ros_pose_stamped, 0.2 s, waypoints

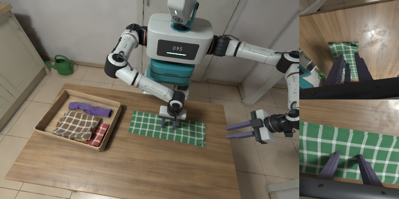R 419 20 16, 0 0 -100, -3 -100 0, 52. L 474 298 147, -10 -50 -86, 99 -3 -10, 31. Base. Camera 829 -77 800, -59 -3 -80, -14 99 6
right_pose: {position: {x: 0.4193, y: 0.0199, z: 0.0156}, orientation: {x: 1.000, y: -0.015, z: -0.001, w: 0.002}}
right_gripper: {position: 0.0519}
left_pose: {position: {x: 0.4740, y: 0.2982, z: 0.1470}, orientation: {x: 0.685, y: 0.679, z: -0.220, w: 0.147}}
left_gripper: {position: 0.0306}
base: {forward: 0.0000, left: 0.0000, turn_left: 0.000}

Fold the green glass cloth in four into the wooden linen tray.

right_pose: {position: {x: 0.4193, y: 0.0199, z: 0.0096}, orientation: {x: 1.000, y: -0.015, z: 0.000, w: 0.001}}
left_pose: {position: {x: 0.4739, y: 0.2977, z: 0.1476}, orientation: {x: 0.684, y: 0.678, z: -0.224, w: 0.150}}
base: {forward: -0.0002, left: 0.0000, turn_left: 0.000}
